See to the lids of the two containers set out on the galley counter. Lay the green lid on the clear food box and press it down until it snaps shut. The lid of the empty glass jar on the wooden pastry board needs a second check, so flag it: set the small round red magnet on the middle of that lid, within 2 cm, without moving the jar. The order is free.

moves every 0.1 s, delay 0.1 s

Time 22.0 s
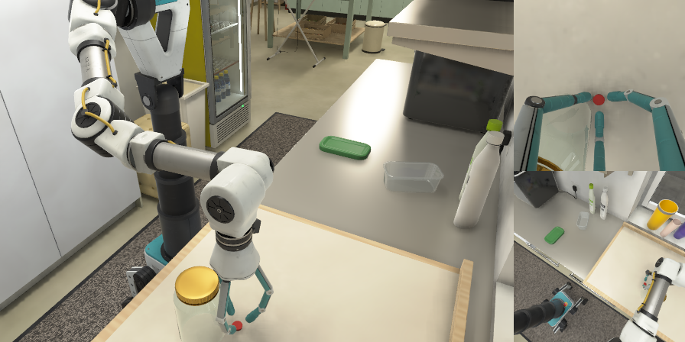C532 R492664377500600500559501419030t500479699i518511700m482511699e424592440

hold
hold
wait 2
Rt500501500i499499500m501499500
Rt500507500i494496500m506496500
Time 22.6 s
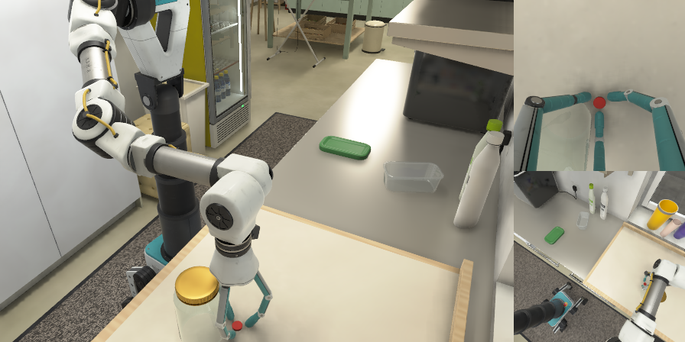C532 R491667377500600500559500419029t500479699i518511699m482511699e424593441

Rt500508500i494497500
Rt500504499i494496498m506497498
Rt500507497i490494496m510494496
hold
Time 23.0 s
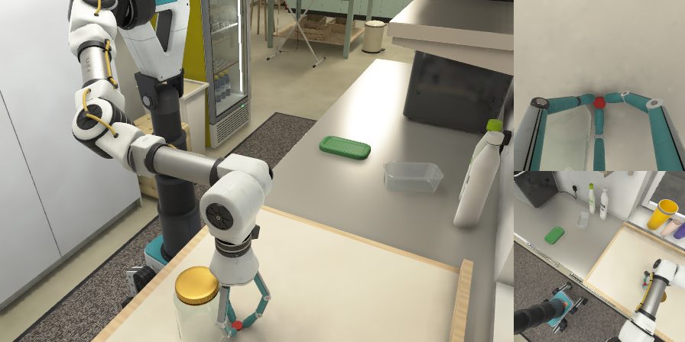C532 R491667377500600500559500419016t500486698i513507698m487507698e424593441

hold
Rt500505499i493496498m507496498
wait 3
R499499502
R500497502
R502494502
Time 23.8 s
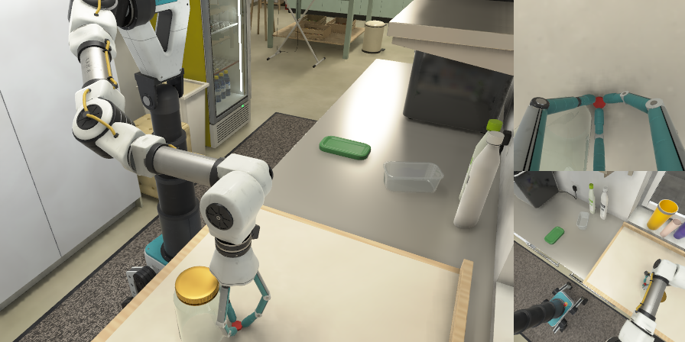C532 R491666377500600500559500419014t500487698i512506699m488507699e424593441

R505492502i494498498
R509490503t500503499i493497498m507497498
R511488503t500503499m505498499
R508491503i497498499
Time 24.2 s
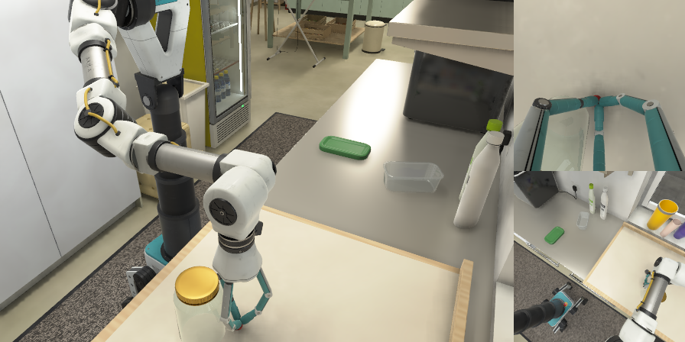C532 R493664378500600500559500419001t500492697i505503696m494503697e425592441

Rt500498503i504502503m497502503
R501498502t500498501i500501501m500501501
Rt500497502i503502502m497502502
Rt500500501
Rm498501501
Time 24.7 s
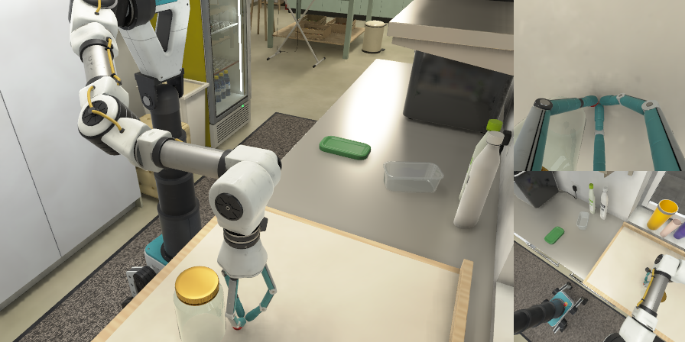C532 R495662378500600500559500419006t500489699i507504699m492504699e427591441

R497500502t500494500i506503500m494504500
R493501503500498500500t500489500i510506500m490506500
R490503503t500490500
R489505502
R492508502
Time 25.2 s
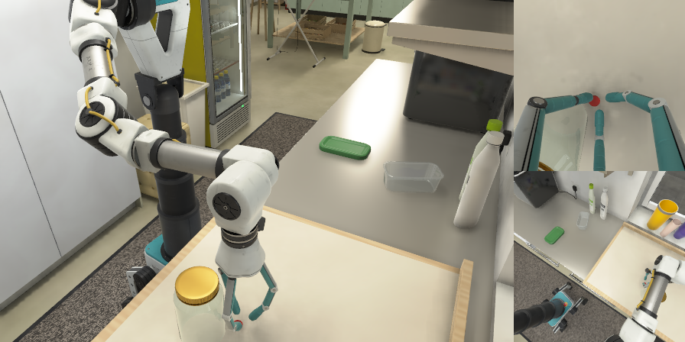C532 R493663378500600500560500420028t500479700i518510699m482510699e424592441

R495510502
R498510502
R499508502
R499506502
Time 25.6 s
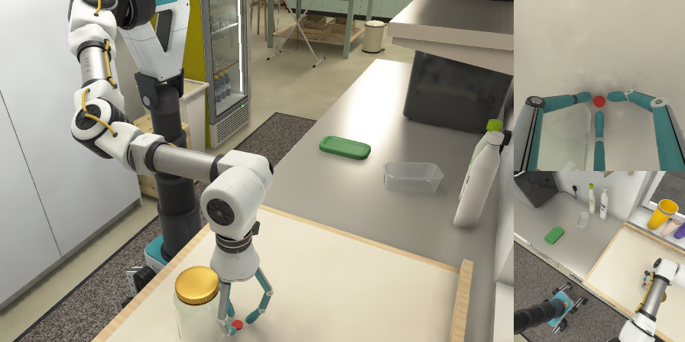C532 R492665378500600500561500420030t500479700i518511699m482511699e424593441

hold
hold
hold
hold
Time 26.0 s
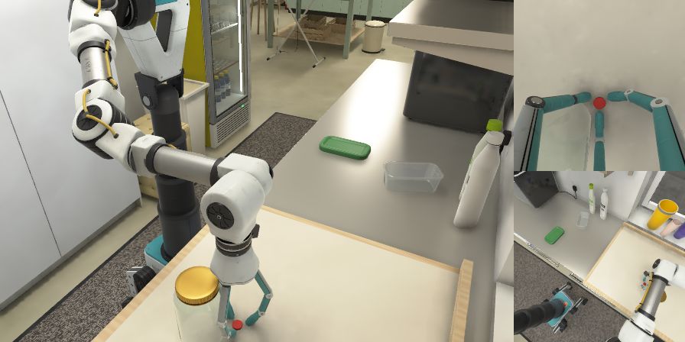C532 R492667378500600500561500420030t500479700i518511699m482511699e424594441

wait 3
R499501502t500505500i497498500m504497500
hold
Rt500505500i497498500
R500501502t500503499m502499499
Rt500507498i493496498m507496498
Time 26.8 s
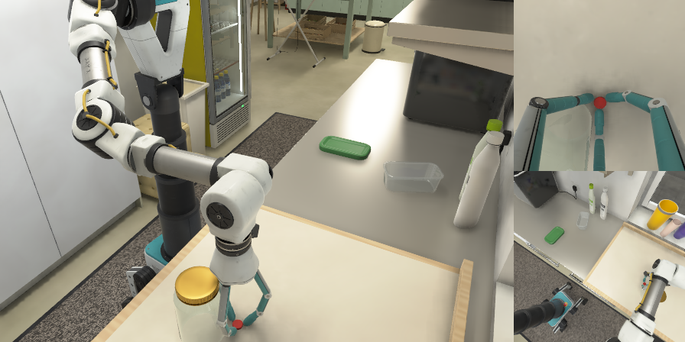C532 R491667378500600500561501420020t500484699i515509699m486508699e424594441

Rt500509497i490494496m510494496
Rt500507498m509495497
Ri491495497m509495497
R500501502t500504499i493496498m507496498
R501502502
R503502502
R506502503
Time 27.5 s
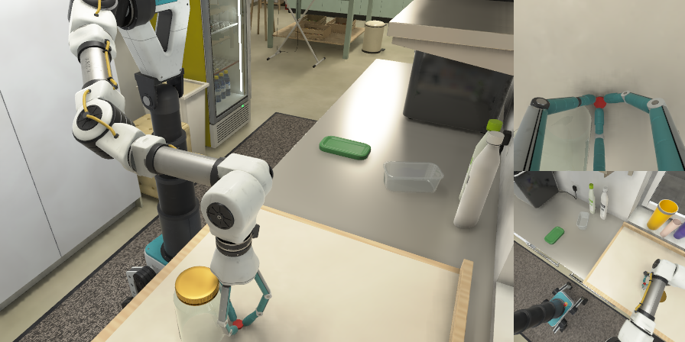C532 R492667378500600500561500420016t500486699i513508698m487507698e424594441

R510502503
R513501504
R516501504
R517501504
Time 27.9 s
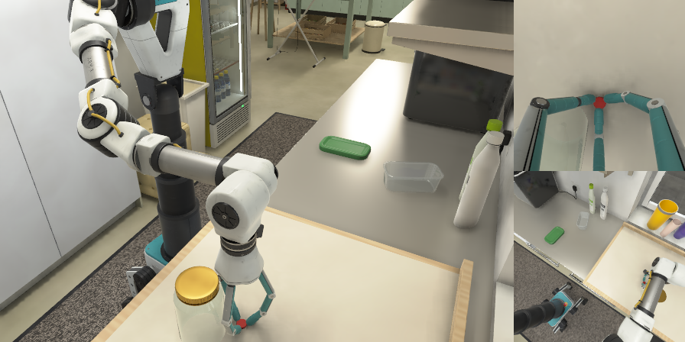C532 R495667379500600500561501420016t500486699i513508698m487506698e428593442

R517501504
R516501504
R513501504
R508501503t500505498i494496498m508498498
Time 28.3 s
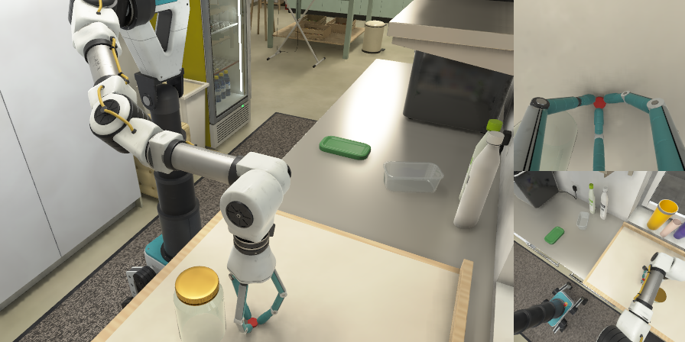C532 R500667379500600501561501420016t500486699i513508698m487506698e434591444

hold
hold
hold
hold
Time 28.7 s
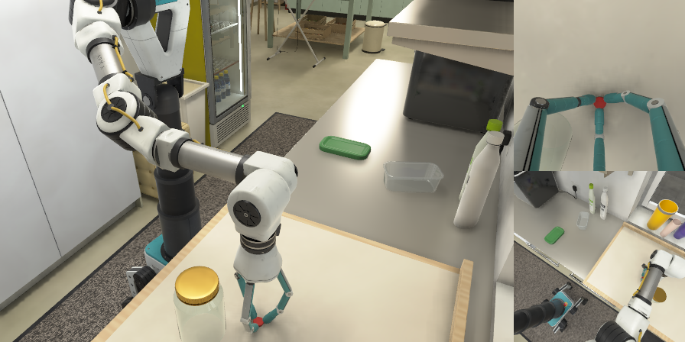C532 R502667379500600500561501420016t500486698i513507698m488507698e436591444

Rt500503499i497498499m504498499
R500499502t500501500i499500500m501500500
R500496502t500499500i501500500m499501500
R500492502t500498500i501501500m499501500
R499485502t500498500i502501500m498501500
R499480502t500495500i504503500m495503500
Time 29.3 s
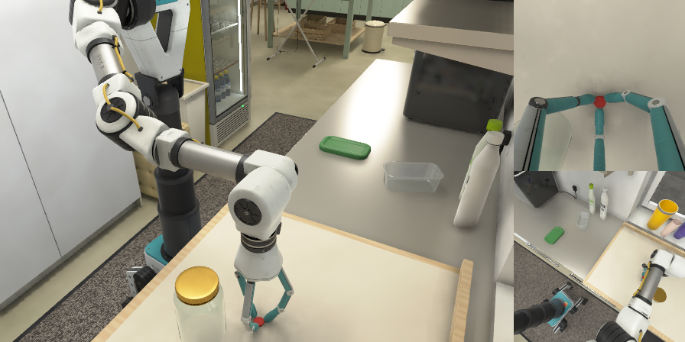C532 R502665379500600500561501420020t500484698i515508699m486508699e435590444

R499484502t500489501i509506501m490506501
Rt500484501i513508501m487508501
R499497502t500482501i516509501m485509501
Rt500486500i512507500m488507500
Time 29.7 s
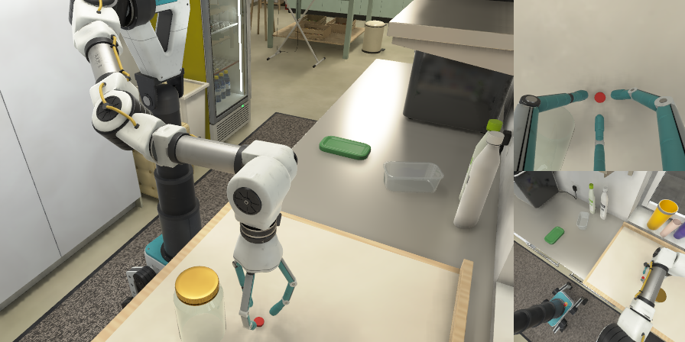C532 R502661380500600500561500420054t500466699i529517700m472517700e434589443

hold
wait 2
Rt500499500m499500500
Rt500492502i507504502m492504502
Rt500474504i522513504m477513504
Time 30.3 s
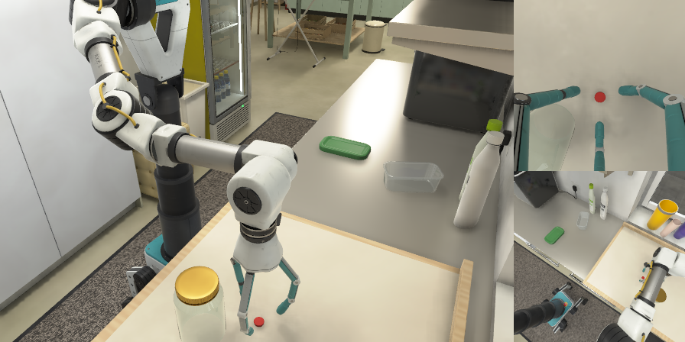C532 R502661379500600500561500420070t500459699i536521699m465521700e434589443

Rt500461502i537521502m463521502
Rt500462498i537521497m463521497
Rt500473496i524514496m476514496
hold
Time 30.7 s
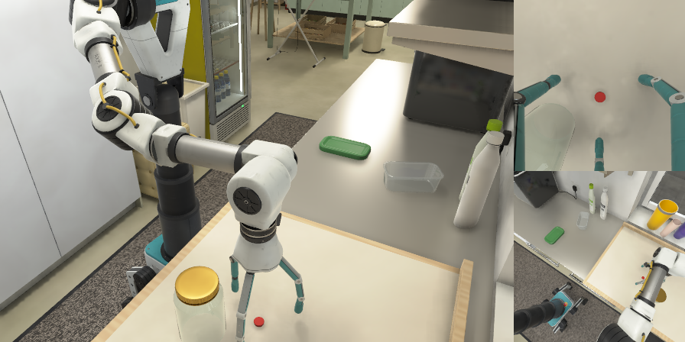C532 R502661379500600500561500420155t500417702i573542702m427542702e434589443

hold
hold
R500501502t500503500i498498500m503498500
R500502502t500509500i493496500m508496500
Rt500512500i490494500m510494500
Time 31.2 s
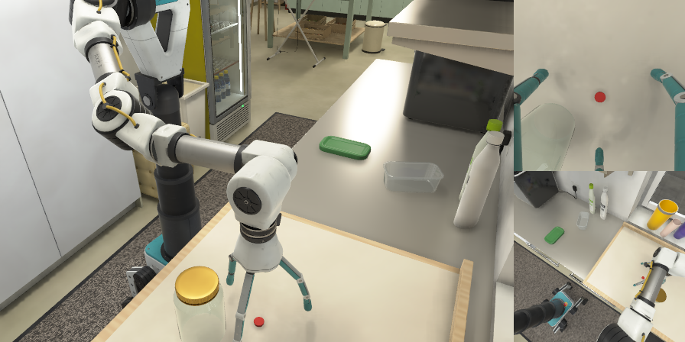C532 R502661379500600500561500420175t500407699i582547700m419547700e434589443

Rt500512500i490495500m509495500
R499500502t500512500i491495500m509495500
Rt500512500i491495500m509495500
Rt500512500i491494500m509495500
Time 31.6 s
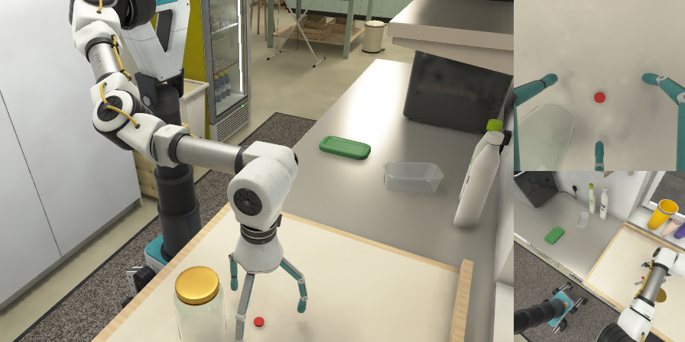C532 R502661379500600500561500420147t500422699i570540700m430540700e434589443

Rt500512500i491494500m509495500
Rt500512500i491495500m509495500
Rt500512500i490495500m509495500
R499499502t500512500i490495500m509494500
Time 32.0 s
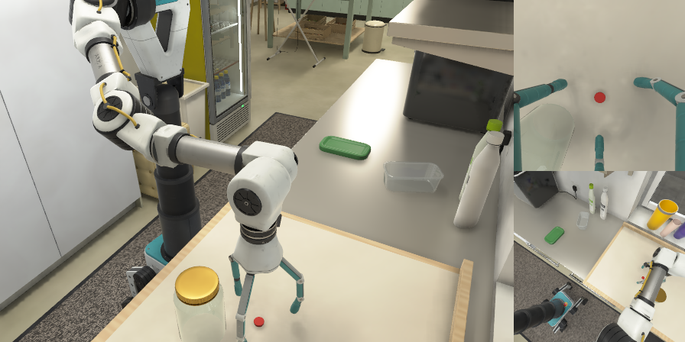C532 R502661379500600500561500420117t500438699i558533700m442534700e434589443

Rt500512500i490494500m509494500
Rt500512499i490494500m510494500
Rt500512488i490494500m510495500
Rt500512477i490494493m510494497
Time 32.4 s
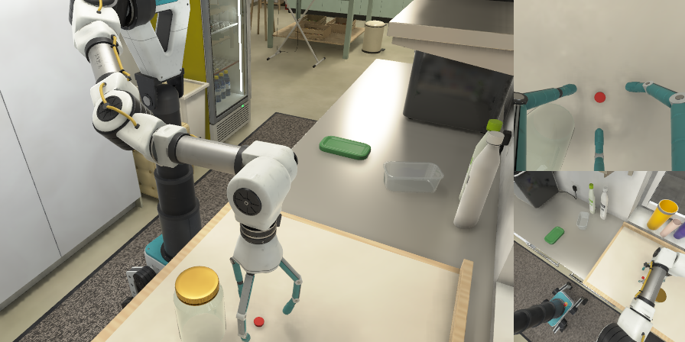C532 R502661379500600500561500420087t500454699i545526700m454526700e434589443

Rt500512472i490494483m510494486
Rt500511482i490494473m510494477
Rt500509492i491495476m510495473
Rt500502498i491495486m509495482
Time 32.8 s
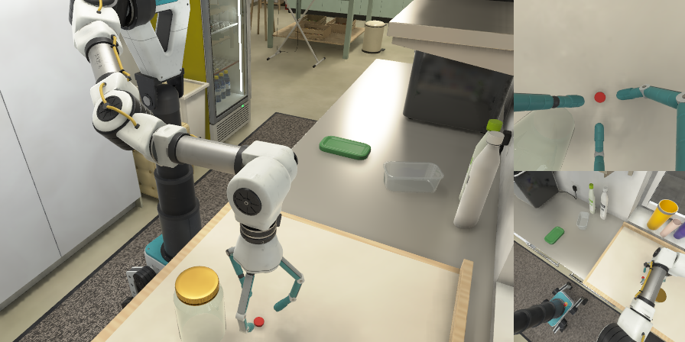C532 R502661379500600500561500420048t500473668i527516676m471516680e434589443

Rt500502499i501501500m499501501
Rt500505498i497498497m502499496
R499506503t500502500i497498498m501499497
R499516503i499499498
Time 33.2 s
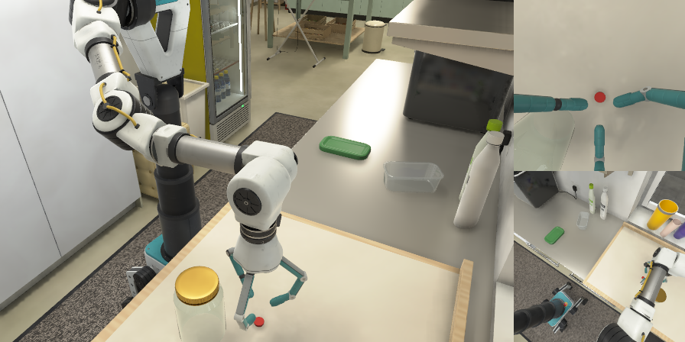C532 R502661379500600500561500420040t500477667i524514670m475515672e434589443

R499524503i498499501m503498500
R500527503t500502499i497499499m503498499
R500525502t500506497i493496497m506496497
R500522502t500501500i499499500m501500500
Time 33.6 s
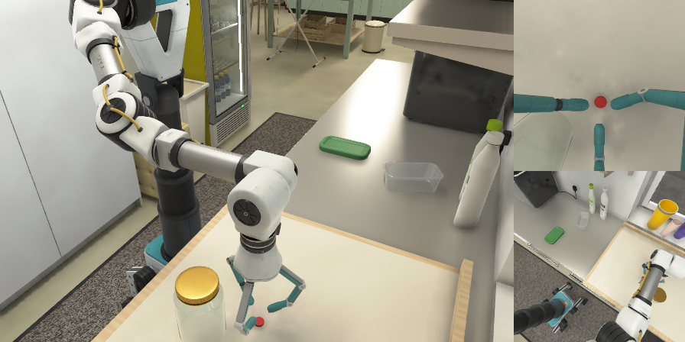C532 R502668380500600501560501420033t500478667i520512667m479512667e436591444

R499517502t500497502i502501502
R499514503i503502502
R499509503
R499505502
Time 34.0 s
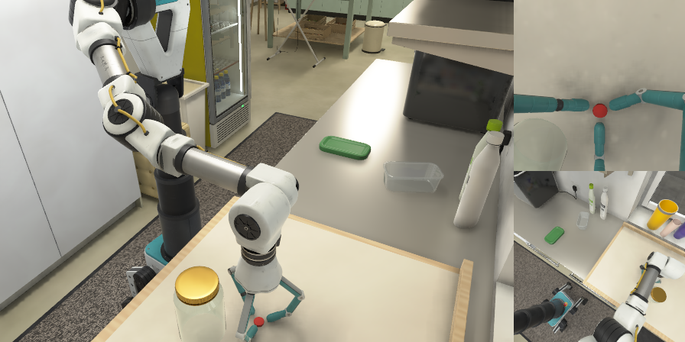C532 R502675380500600501561501420032t500478668i519511668m481512667e438593446

hold
hold
Rt500499501
hold
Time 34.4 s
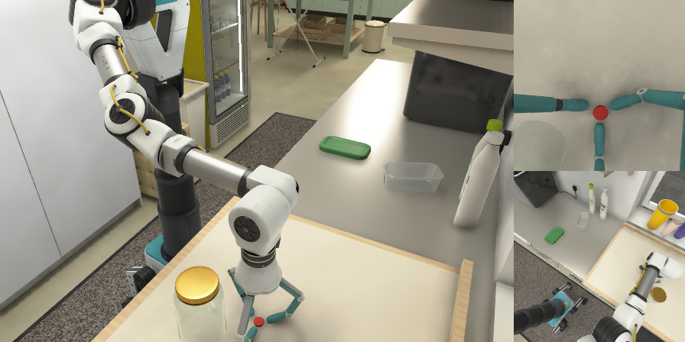C532 R502675380500600500561501420032t500478667i519511668m481512667e439592446

Rt500502501i497498500m502498501
Rt500504501i496497500m504498501
Ri496497500m504497500
Rt500504501i496498500m505497500
Rt500504501i496498500m504497500
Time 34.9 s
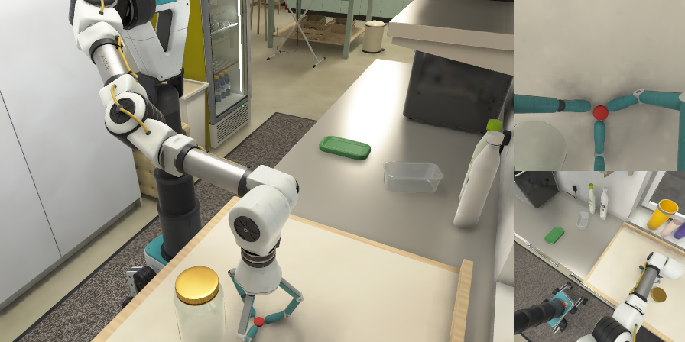C532 R502675380500600500561501420024t500481667i516509667m484509668e439592446

Rt500504501i496498500m504498500
Rt500499500i499500499m501500499
Rt500502499i497498498m504498498
Rt500504497i494497496m506497496
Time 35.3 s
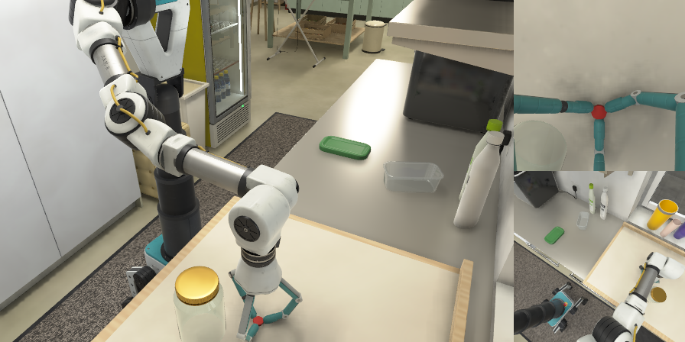C532 R502675380500600500561500420018t500484667i513508668m487508668e439592446

R499502502t500504498
hold
Rm505497498
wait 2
R499499502
R499496502
R499493502
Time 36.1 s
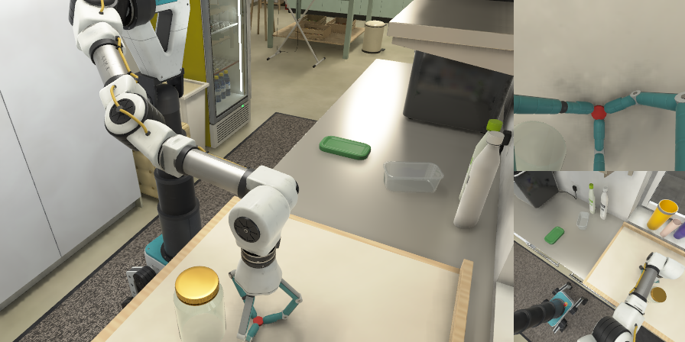C532 R502675380500600500561500420017t500485666i512507666m487507667e438592446

R499490502
R499489502t500502500
R499489502m504499498
R499491502t500503500i496498499m504498499
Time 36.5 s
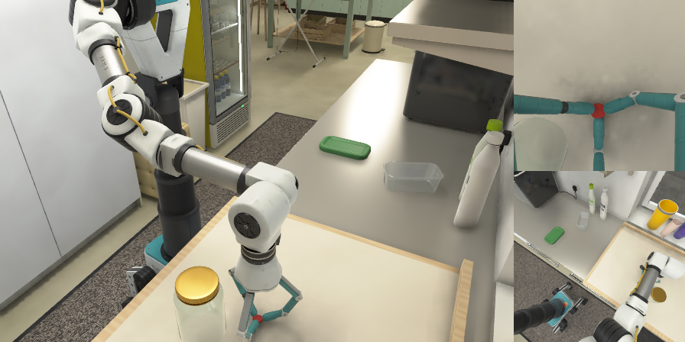C532 R502673380500600500561500420012t500487665i510506666m490505666e437592446

Rt500503500i498498500m503499500
R499498503t500499502i501501503m499501503
Rt500502502i498499503m502499503
Rt500503502
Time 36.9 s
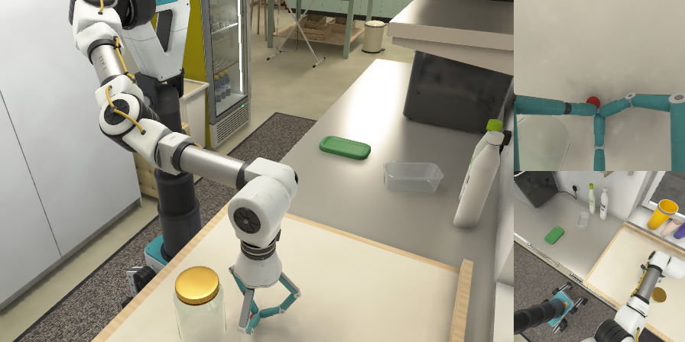C532 R502670380500600500561500420006t500489666i507504666m493504666e436592445

Rt500504501i496498501m504498501
Rt500499500i502501500m498501500
R497500505t500493500i507504500m493504500
R494501509t500488500i512507499m488507499
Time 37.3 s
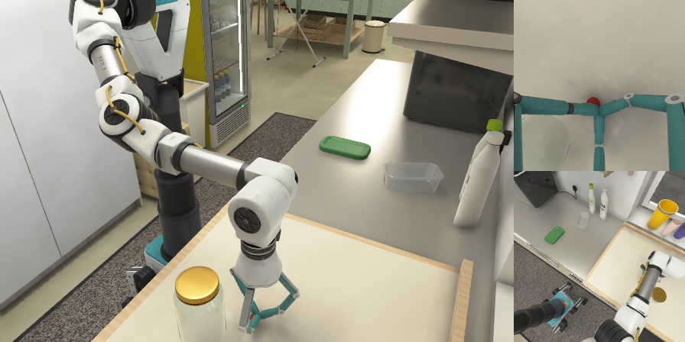C532 R502671380500600500561500420001t500492668i506503668m494503668e436592445

R493503510
R494505508
R498507505
R499509503
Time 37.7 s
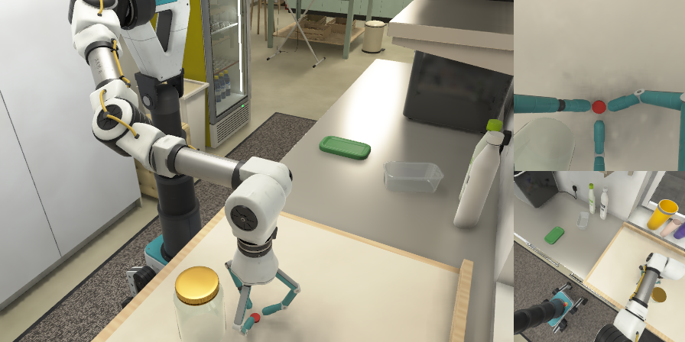C532 R500672382500600500561500420027t500480668i517510667m483510668e432595445

R500509502
R500508502
R499506502
hold
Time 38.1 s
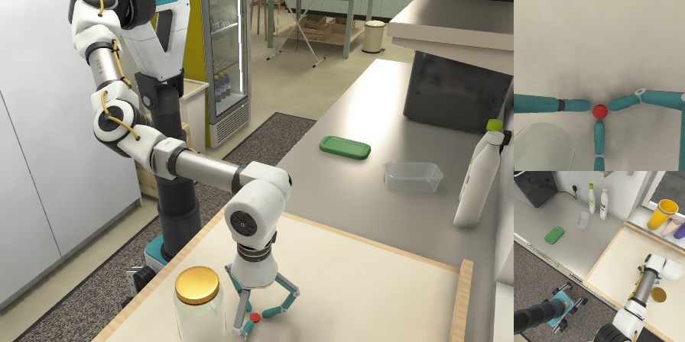C532 R500674382500600500561501420028t500480668i518510667m482510668e433596445

hold
Rt500499500
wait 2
Rt500503501i497498500m503498500
Rt500504501i496498500m504498500
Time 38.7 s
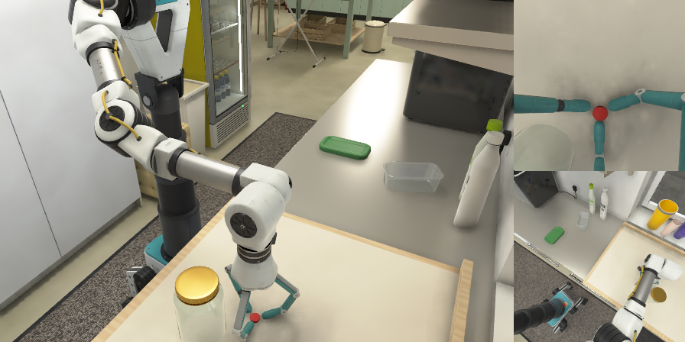C532 R500675382500600500561501420027t500480667i518510667m483510667e433596446

Rt500504501i496498500m504498500
Rt500505500i496498500m504498500
Rt500505500i496497500m504498500
Rt500501500i499499499m502499499
hold
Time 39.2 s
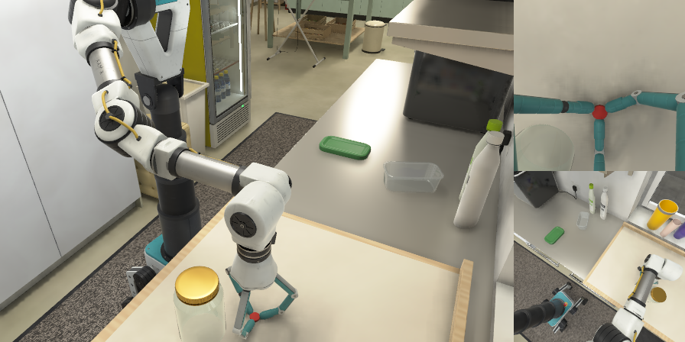C532 R500675382500600500561500420017t500486667i513508668m487508668e433596446

hold
Ri498499499
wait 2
R500499502
R500497502
R500494502
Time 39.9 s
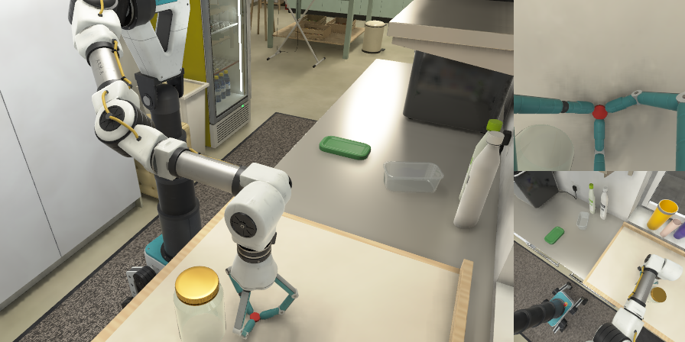C532 R500675382500600500561501420018t500485667i514508667m487508668e433596446

R499492502
R499493502
hold
hold
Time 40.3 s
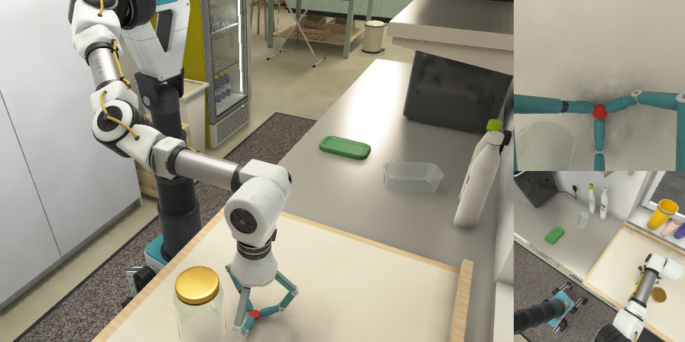C532 R500673382500600500561500420018t500485668i514508667m487508668e432595445

hold
hold
R500490502
R500480502
R500468501
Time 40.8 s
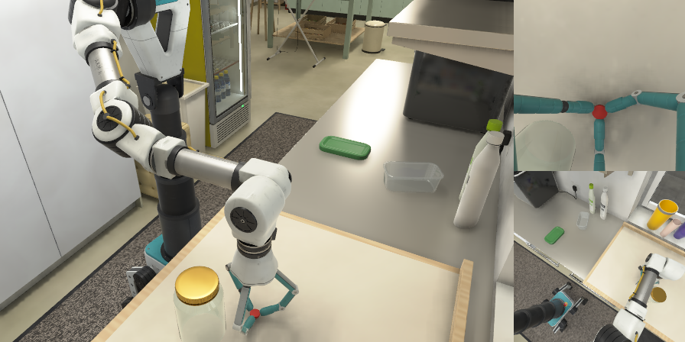C532 R500671382500600500561500420018t500485668i514508667m487508668e432595445

R499460502
R499451502
R499444502
R496439501
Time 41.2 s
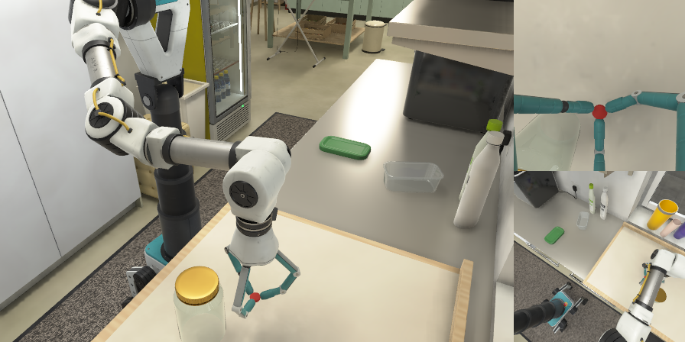C532 R500658382500600500561500420018t500485668i514508667m487508668e430593443

R491438500
R480448497e485479487
R468461494
R459478491
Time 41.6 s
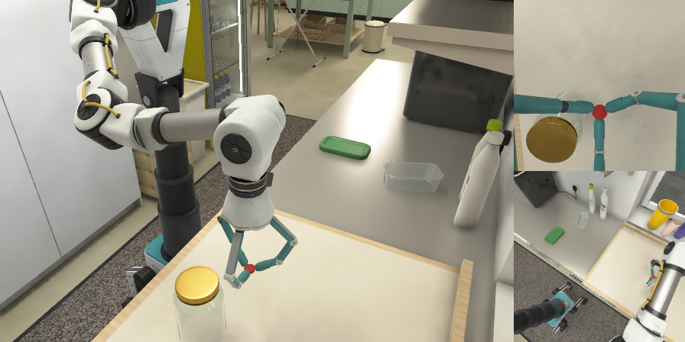C532 R497639381500600500561500420018t500485668i514508667m487508668e427587439

R457491491
R459499491
R463501492
R468502493
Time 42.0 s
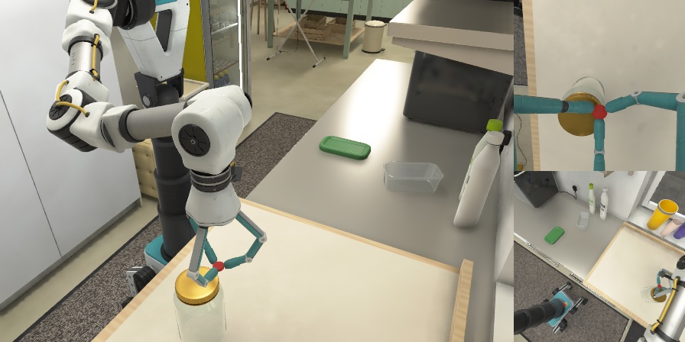C532 R483635378500600500561500420018t500485668i514508667m487508668e415586436

R474502495
R483501498
hold
hold
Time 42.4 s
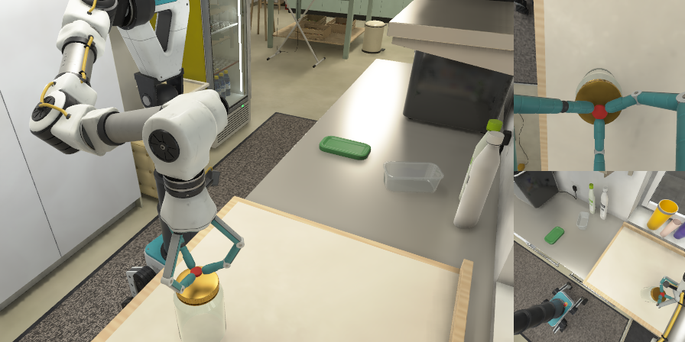C532 R475636376500600500561500420018t500485668i514508667m487508668e408587435

hold
R500500502
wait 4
R500500502
hold
hold
R500507501
R501514501
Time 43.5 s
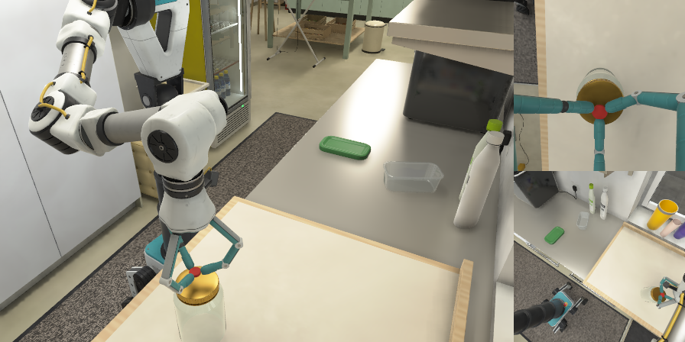C532 R475636376500600500561500420018t500485668i514508667m487508668e407587435

R501517502
R500515502
R500509502
hold
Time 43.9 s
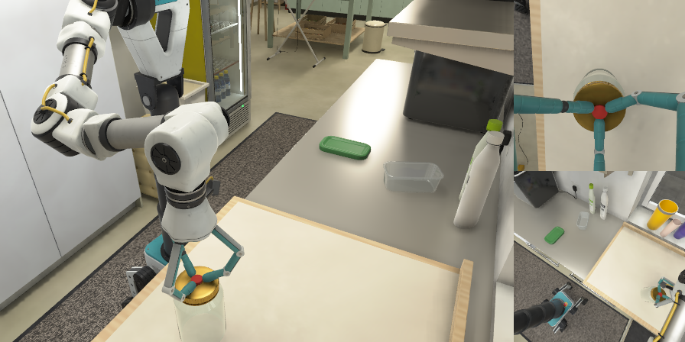C532 R475641375500600500561501420018t500485668i514508667m487508668e408588436

hold
Rt500500499i499500500m501500499
R500501502t500501500m501500500
R500499502t500499500i501500500m499500500
R500495502i501501500m499501500
R499486502t500497500i502501500m498501500
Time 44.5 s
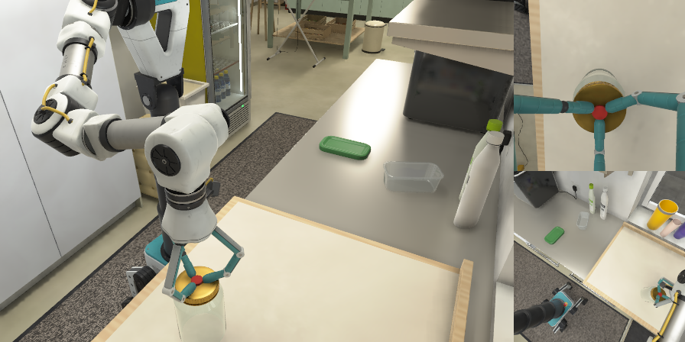C532 R475641376500600500561500420019t500485667i514508667m486508668e408588436

R499476502t500497500i502501500m498501500
R499466502t500493500i506503500m494503500e498477491
R500463502t500491501i508504500m492505500e496471490
R499472501m493504500e497475491
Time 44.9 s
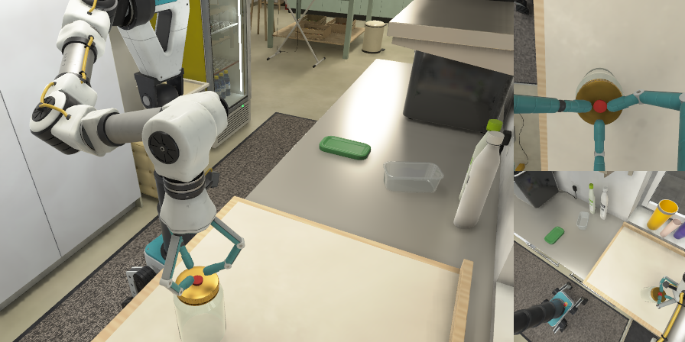C532 R475634376500600500561500420027t500480667i517510667m483510668e408586435

R499484502t500496500i503502500e499485495
hold
hold
hold
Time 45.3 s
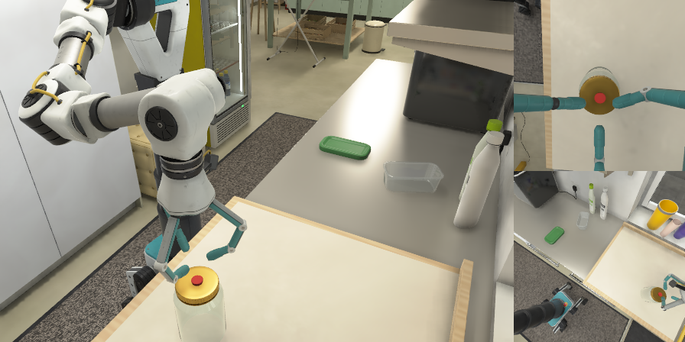C532 R475627376500600500561500420042t500473667i523513668m476514668e406580432

R500496511t500497500i503502500m498501500e493495499
R500492521t500494513i508504514m493504514e485491497
R500488533t500487529i512507529m488507529e477487496
R499487543t500485528i513507527m487507527e471482495
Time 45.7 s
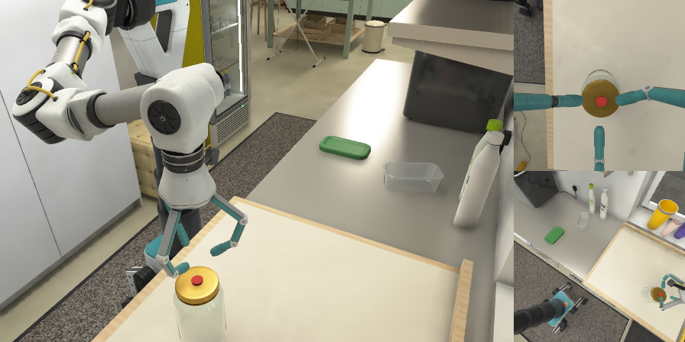C532 R475626379500600500561500420055t500467677i530517678m470517678e404579432

R500490553500499500500t500487515i512507515m487507515e467478495
R499495561t500484504i512507504m487507504e468479496
R499499567501499500500t500483501i514508501m486508501
R499501570501498500500t500482500i515509500m486509500
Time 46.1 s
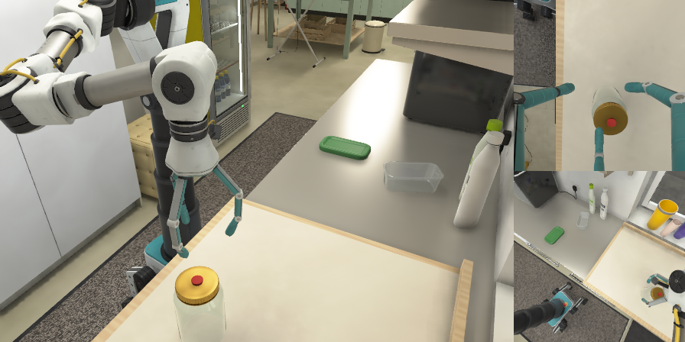C532 R475623396500600499561499421097t500445699i547527699m452527699e394573430

R500502571t500484500i514508500m486508500
R500503571501498500500
R500503570
R500506568501498500500m499501500
